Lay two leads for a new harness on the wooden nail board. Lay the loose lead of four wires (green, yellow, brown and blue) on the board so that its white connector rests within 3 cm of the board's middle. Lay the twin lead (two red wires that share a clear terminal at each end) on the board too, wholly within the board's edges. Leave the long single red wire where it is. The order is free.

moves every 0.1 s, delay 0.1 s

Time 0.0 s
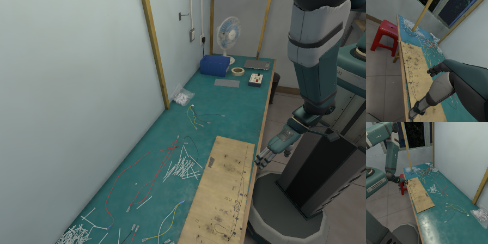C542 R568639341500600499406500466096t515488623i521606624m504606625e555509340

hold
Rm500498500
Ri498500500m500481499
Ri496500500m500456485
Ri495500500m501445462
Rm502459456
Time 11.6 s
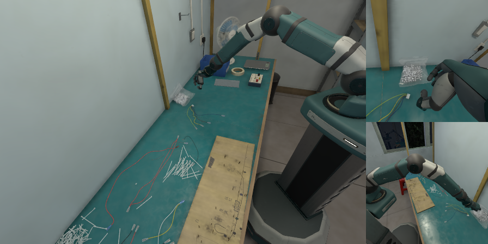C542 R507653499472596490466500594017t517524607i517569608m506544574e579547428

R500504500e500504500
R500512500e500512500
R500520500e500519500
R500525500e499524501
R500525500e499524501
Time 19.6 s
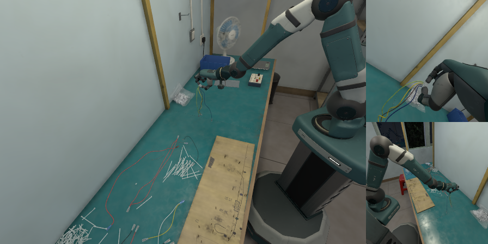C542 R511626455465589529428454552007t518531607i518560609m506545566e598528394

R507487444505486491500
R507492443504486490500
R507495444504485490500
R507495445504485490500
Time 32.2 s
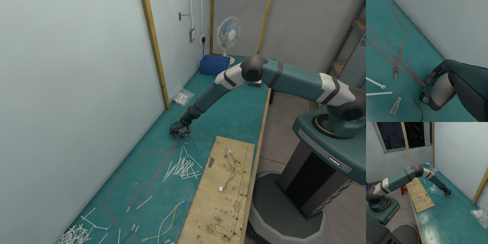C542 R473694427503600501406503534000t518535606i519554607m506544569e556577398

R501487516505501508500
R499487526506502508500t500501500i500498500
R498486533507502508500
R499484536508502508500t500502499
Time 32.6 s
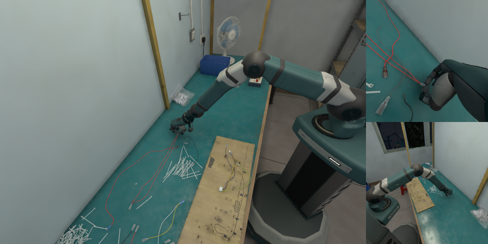C542 R472690433493600507407491535000t518535606i519553607m506543569e557574400

R502480536509501507500i500497499
R504477537510500507500
R506473537512500506500i501497498
R508470537513499505500
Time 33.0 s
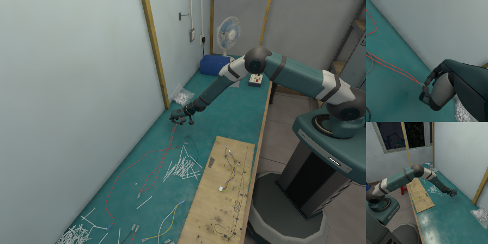C542 R471682448482597519409477534000t518535606i519553608m506543568e561572405

R509467536514499503500
R508464534514498502500
R508462530514497499500
R508459527514496496500
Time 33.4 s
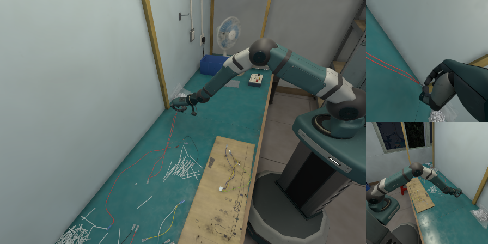C542 R474668464476590536410465527000t518535606i519553608m506543568e565566409

R509458523514495493500
R508457519513494492500
R507454515513494491500
R505452511512494491500
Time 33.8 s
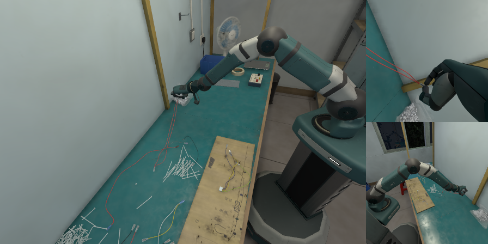C542 R477650474479583552406468513000t518535606i519553608m506543568e571557409

R502451506510494492500
R499451502508495494500
R496451495505495496500
R493451489503496497500
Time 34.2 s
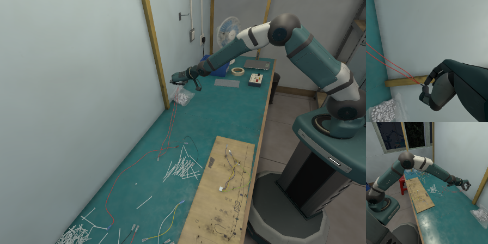C542 R478630477482576562403477500000t518535606i519553608m506543568e577547405

R490453483502496498500
R489456479501495498500
R487459475501495498500
R485460472501494498500
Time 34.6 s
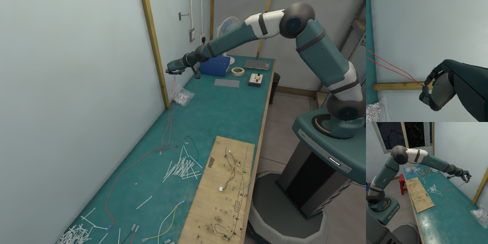C542 R474610471480575564402480493000t518535606i519553608m506543568e582540400

R484463469501493497500
R484465466502492495500
R483467464502491494500
R483469464503490493500
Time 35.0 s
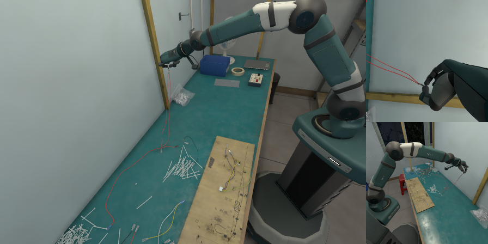C542 R468594458477574563403485483000t518535606i519553608m506543568e584536393

R485470465504490494500
R487470466504490495500
R489470469505491496500
R491470472505491497500
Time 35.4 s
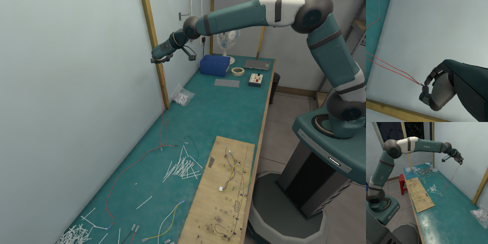C542 R463581444474572564405495468000t518535606i519553608m506543568e584534388

R494468476505493498500
R498466482503495499500
R501464487502497499500
R503465492
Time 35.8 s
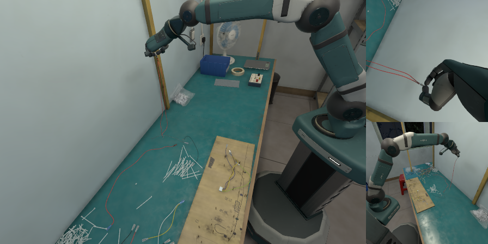C542 R461568434470569566409500458000t518535606i519553608m506543568e585532385

R503470495
R503478497500500500500
R501488499
hold
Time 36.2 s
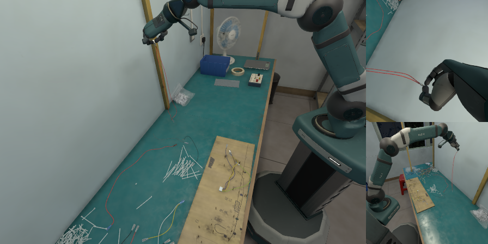C542 R462555431469569566410501457000t518535606i519553608m506543568e586532384

hold
hold
hold
hold
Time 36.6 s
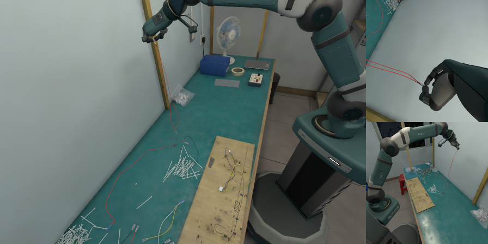C542 R462554431469569566410501457000t518535606i519553608m506543568e586532384

hold
hold
hold
hold
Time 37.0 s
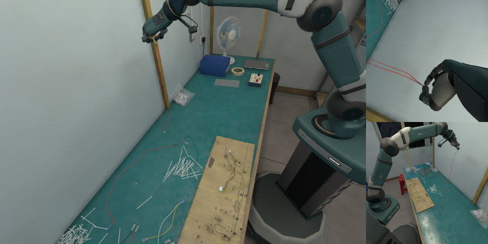C542 R462554431469569566410501457000t518535606i519553608m506543568e586532384

hold
hold
hold
hold
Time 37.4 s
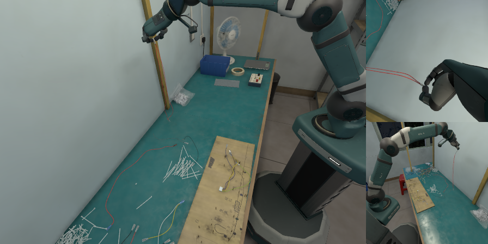C542 R462554431469569566410501457000t518535606i519553608m506543568e586532384

hold
hold
hold
hold
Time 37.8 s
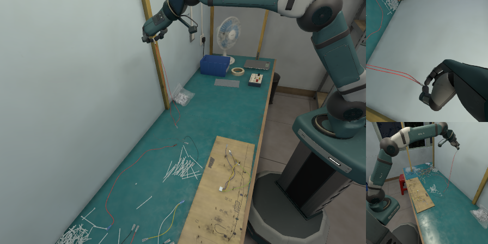C542 R462554431469569566410501457000t518535606i519553608m506543568e586532384

hold
hold
hold
hold
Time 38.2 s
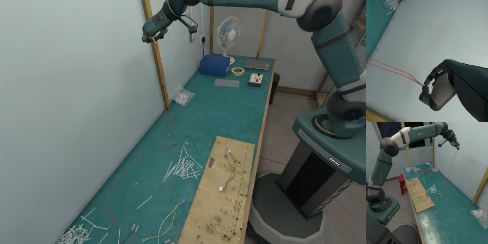C542 R462554431469569566410501457000t518535606i519553608m506543568e586532384

hold
hold
hold
hold
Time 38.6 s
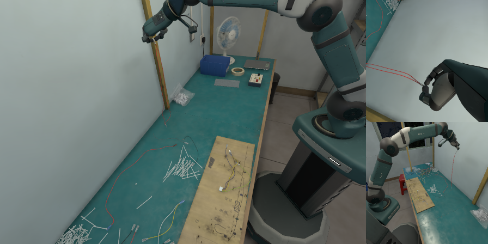C542 R462554431469569566410501457000t518535606i519553608m506543568e586532384

hold
hold
hold
hold
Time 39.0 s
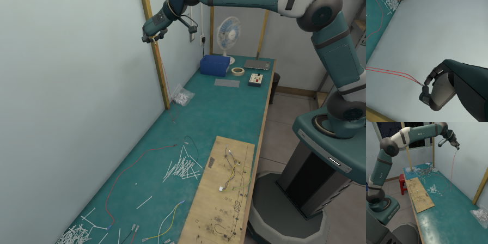C542 R462554431469569566410501457000t518535606i519553608m506543568e586532384

hold
hold
hold
hold
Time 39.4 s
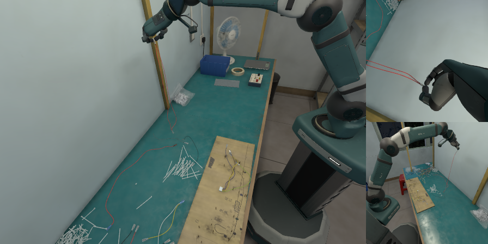C542 R462554431469569566410501457000t518535606i519553608m506543568e586532384

hold
hold
hold
hold
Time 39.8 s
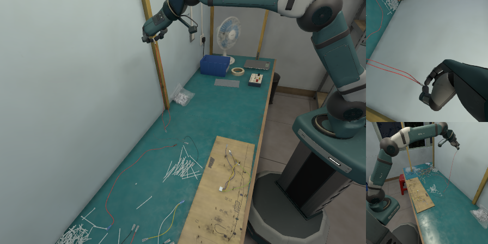C542 R462554431469569566410501457000t518535606i519553608m506543568e586532384

hold
hold
hold
hold
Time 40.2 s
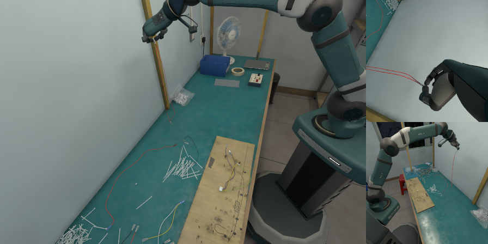C542 R462554431469569566410501457000t518535606i519553608m506543568e586532384

hold
hold
hold
hold
